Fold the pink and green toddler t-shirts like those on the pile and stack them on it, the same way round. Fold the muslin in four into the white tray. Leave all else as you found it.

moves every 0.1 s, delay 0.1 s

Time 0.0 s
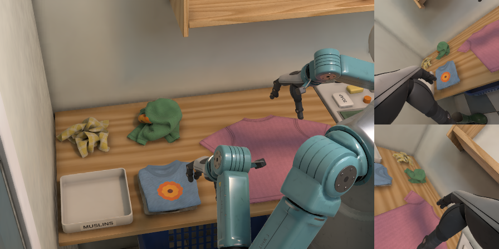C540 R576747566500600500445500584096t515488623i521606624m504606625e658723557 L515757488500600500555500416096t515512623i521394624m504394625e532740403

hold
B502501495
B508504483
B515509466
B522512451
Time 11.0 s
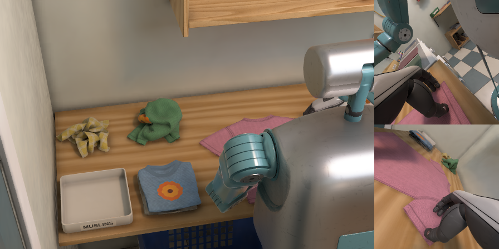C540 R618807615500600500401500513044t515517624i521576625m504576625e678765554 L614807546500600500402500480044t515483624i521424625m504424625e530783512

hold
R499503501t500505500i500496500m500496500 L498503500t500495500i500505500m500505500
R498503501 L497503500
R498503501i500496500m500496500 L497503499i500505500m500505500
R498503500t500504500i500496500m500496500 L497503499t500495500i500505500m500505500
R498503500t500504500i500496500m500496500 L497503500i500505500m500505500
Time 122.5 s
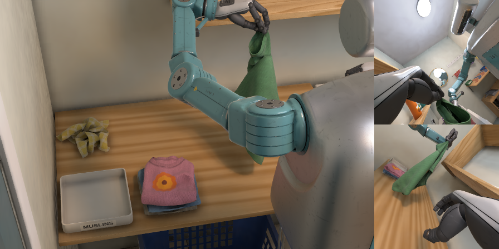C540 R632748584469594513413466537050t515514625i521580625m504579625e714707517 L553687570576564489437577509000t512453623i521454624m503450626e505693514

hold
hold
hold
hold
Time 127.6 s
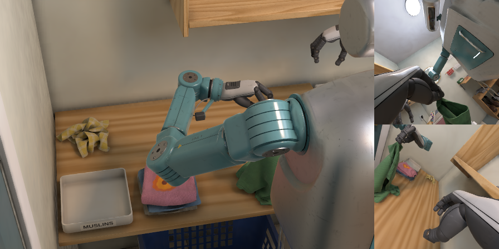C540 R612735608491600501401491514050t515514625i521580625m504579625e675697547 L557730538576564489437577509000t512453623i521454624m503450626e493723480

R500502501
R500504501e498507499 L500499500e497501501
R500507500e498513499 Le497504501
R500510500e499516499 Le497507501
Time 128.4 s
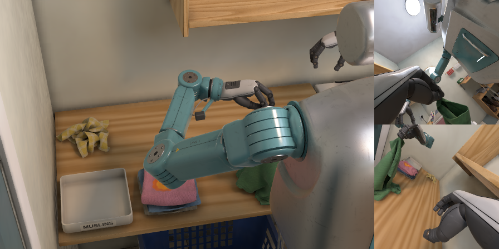C540 R612741608491600501401491514050t515514625i521580625m504579625e674705547 L557730538576564489437577509000t512453623i521454624m503450626e491727481

R500519500e499524500 Le495513504
R500521500e499525501 Le495514504
R500521500e500526501 Le495515504
R499521500e500526501 Le495515505
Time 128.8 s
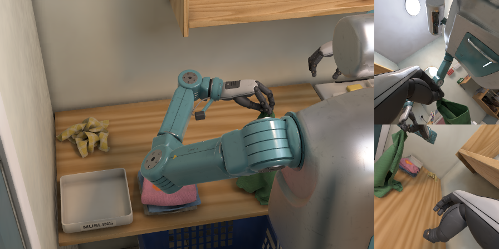C540 R612749608491600501401491514050t515514625i521580625m504579625e674715547 L557730538576564489437577509000t512453623i521454624m503450626e489733482

R500522500e500526501 Le495515505
R500523500e500526501 Le496515506
R500522500e500526501 Le496515506
R500522500e500526501 Le496515506
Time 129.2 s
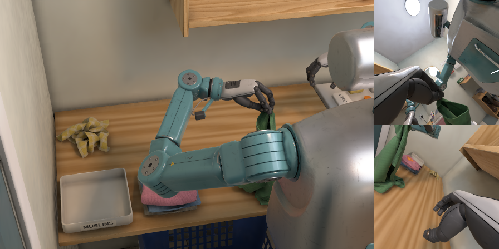C540 R612759608491600501401491514050t515514625i521580625m504579625e674726547 L557730538576564489437577509000t512453623i521454624m503450626e487739484

R500521500e500526501 Le496514507
R500520500e500525502 Le496514507
R500519500e501524502 Le496514507
R500517500e501524502 Le496514507
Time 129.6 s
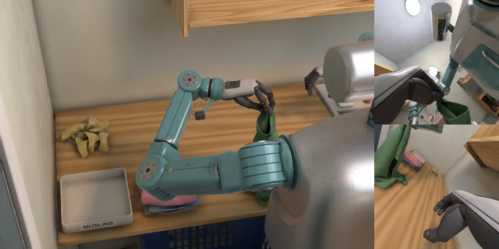C540 R612768608491600501401491514050t515514625i521580625m504579625e674738548 L557730538576564489437577509000t512453623i521454624m503450626e485745487

R500515500e501523503 Le496513508
R500513500e501519502 Le497511507
R500511500e501515501 L500501500e498508505
R500509500e500512501 Le498506503
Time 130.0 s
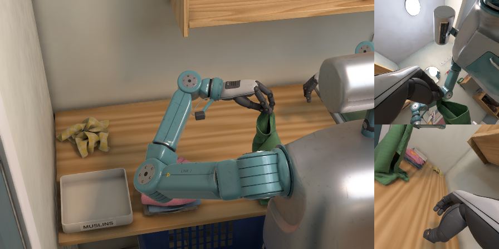C540 R612775608491600501401491514050t515514625i521580625m504579625e674747549 L557730538576564489436577509000t512453623i521454624m503450626e484751490

R500507500e499510500 L500501500
R500504500e499507500
Re499503499
hold
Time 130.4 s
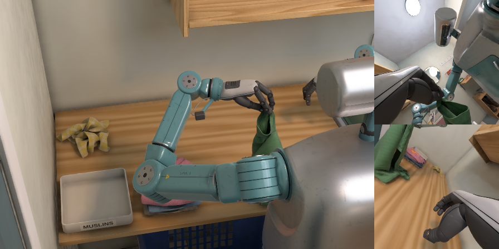C540 R612777608491600501401491514050t515514625i521580625m504579625e674751549 L557730538576564489437577509000t512453623i521454624m503450626e483752492

hold
hold
hold
hold
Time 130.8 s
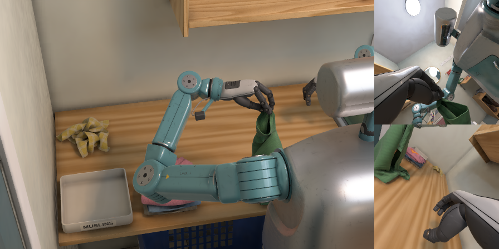C540 R612777608491600501401491514050t515514625i521580625m504579625e674751549 L557730538576564489437577509000t512453623i521454624m503450626e483752492

hold
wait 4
R494501497
R487502493500498499500
R478504487500497499500
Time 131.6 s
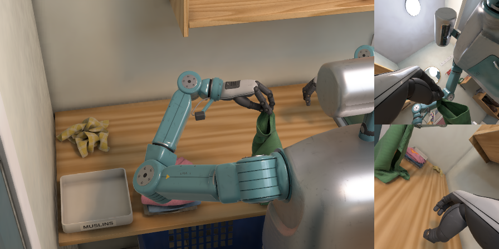C540 R611777608491600501401491514050t515514625i521580625m504579625e674752549 L557730538576564489437577509000t512453623i521454624m503450626e483752492

R471504484501496499500
R467506481500495499500
R466507481500495499500
R466508481500495499500
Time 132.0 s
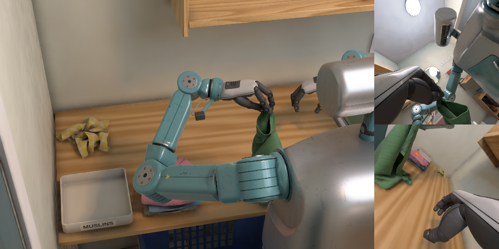C540 R600779601493600501401493508050t515514625i521580625m504579625e669754548 L557730538576564489437577509000t512453623i521454624m503450626e483752492

R466508481500495498500
R466509481500495498500
R466509481500495498500
R467510481500494498500
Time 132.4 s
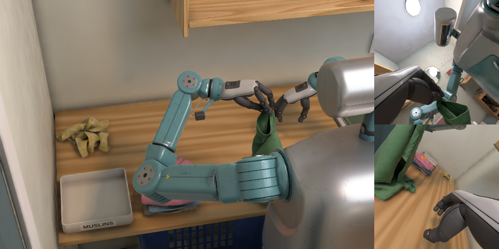C540 R585783593495600501400495501050t515514625i521580625m504579625e660756548 L557730538576564489437577509000t512453623i521454624m503450626e483752492

R467511482500494498500
R468512482500495498500
R470512482500495498500
R476510486500496499500
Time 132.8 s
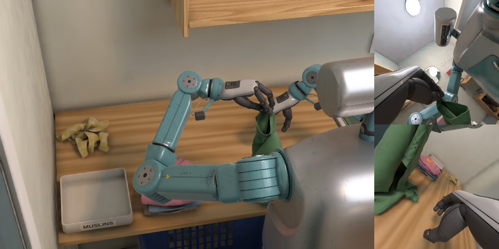C540 R571788585499600500400499493050t515514625i521580625m504579625e650756547 L557730538576564489437577509000t512453623i521454624m503450626e483752492

R484506491500497499500
R493503496
R498501499
hold
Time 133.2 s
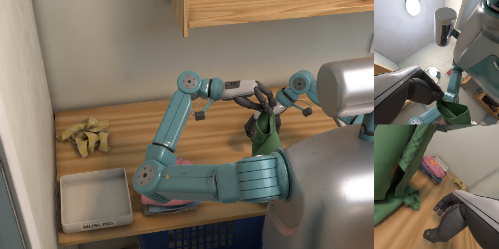C540 R564791580501600500401501488050t515514625i521580625m504579625e644756546 L557730538576564489437577509000t512453623i521454624m503450626e483752492

hold
R499500498500498501500t500503500i500497500m500497500
R497500495500496501500t500505500i500495500m500495500
R495502491500493501500i500495500m500495500
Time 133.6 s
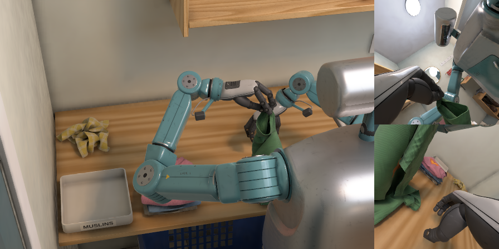C540 R564791580500600500401500486047t515516625i521578625m504577625e644756546 L557730538576564489437577509000t512453623i521454624m503450626e483752492

R493504488500491501500t500504499m500499499
R493506487499490501500t500513498i500492499m500496499
R493507487499489501500t500502500i500498500m500499500
R493509486500489502500t500498500i500501500
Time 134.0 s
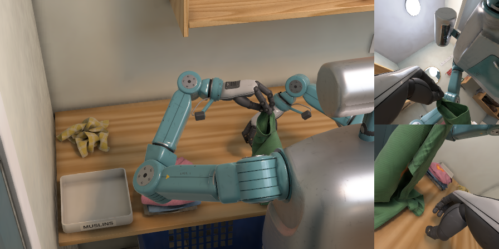C540 R561792575498600499404498473032t515525624i521571625m504573625e641757545 L557730538576564489437577509000t512453623i521454624m503450626e483752492

R493511486500490502500
R493513485499490501500
R493515485499490501500e494500498
R493520487500491502500e497499500
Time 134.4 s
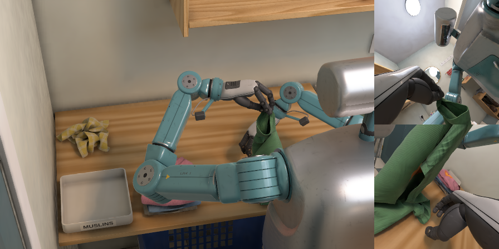C540 R558798569496600498409496458037t515521624i521573625m504573625e638758543 L557730538576564489437577509000t512453623i521454624m503450626e483752492

R495523491500492501500e496498500
R498520495e497499500
R499514498e499500500
R500508499
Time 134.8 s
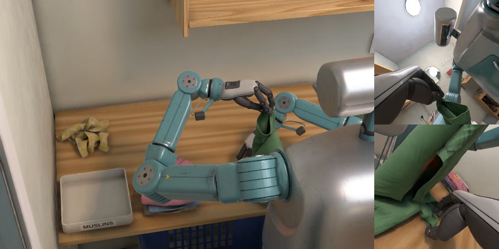C540 R556806565496600498413495450038t515521624i521573625m504573625e637757543 L557730538576564489437577509000t512453623i521454624m503450626e483753492

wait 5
Rt500500501
Rt500501500i500498500m500498500
R500502500t500505500i500495500m500495500
R499503500e500498501
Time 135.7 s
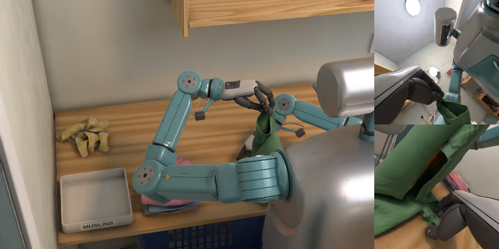C540 R556807565495600498413495451037t515520624i521573625m504573625e637758543 L557730538576564489437577509000t512453623i521454624m503450626e483753492

R498503499i500495500m500495500e501497502
Rt500505500i500495500m500495500e501497502
R499503499i500495500m500495500
R499503499t500505500i500495500m500495500
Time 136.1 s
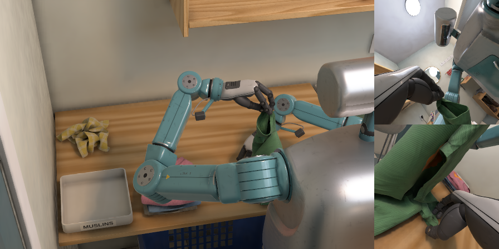C540 R555807565496600498413495451029t515523625i521567625m504566625e637756544 L557730538576564489437577509000t512453623i521454624m503450626e483752492

R498503498t500506500i500495500m500495500
Rt500506500i500495500m500495500e500499501
R498503498t500507500i500495500m500495500
Rt500508499i500494500m500495500e501497502
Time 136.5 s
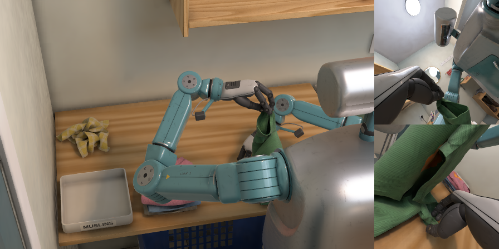C540 R555807565496600498413495450020t515526625i521561626m504560625e637755544 L557730538576564489437577509000t512453623i521454624m503450626e483752491

Rt500508499i500494500m500495500
R499503499t500508499i500494500m500495500
Ri500494500m500495500
Rt500505500i500494499m500495500
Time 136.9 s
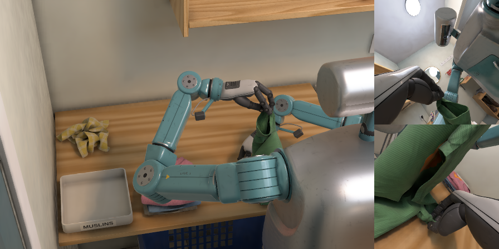C540 R554807564495600498413495450006t515533624i521554626m504554625e637754545 L557730538576564489437577509000t512453623i521454624m503450626e483752491

Rt500505500i500494498m500495500
Rt500506500m500495500
Rt500508499
Rt501514495i499493497m500495497
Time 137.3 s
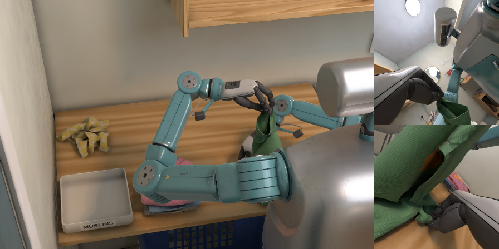C540 R554807564495600498413495450000t515535625i522549625m504549626e637754545 L557730538576564489437577509000t512453623i521454624m503450626e483752491

Rt503527489i497484493m501490494
Rt504537482i496477489m502486492
hold
hold
